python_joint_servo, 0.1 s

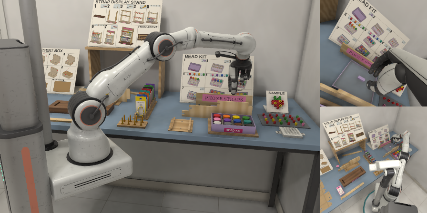R joints 8 47 49 14 72 -84, 843 12 139, 4 2 -100, 72 70 4, 22, tips 22 44 177, 34 87 178, 9 88 178, -14 57 94, -30 56 84. Torso joints 401. Base. Camera -269 -929 543, 54 77 -34, 82 -57 1
arm.servo_j([0.146, 0.823, 0.859, 0.250, 1.261, -1.460])
arm.gripper.move(0.022)
arm.move_thumb(0.022, 0.044, 0.177)
arm.move_index(0.034, 0.087, 0.178)
arm.move_middle(0.009, 0.088, 0.178)
arm.move_ring(-0.014, 0.057, 0.094)
arm.move_little(-0.030, 0.056, 0.084)
torso.move(0.401)
base.move(0.000, 0.000, 0.000)

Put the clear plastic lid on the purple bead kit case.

arm.servo_j([0.132, 0.891, 0.774, 0.257, 1.297, -1.481])
arm.move_thumb(0.022, 0.045, 0.177)
arm.move_index(0.033, 0.087, 0.178)
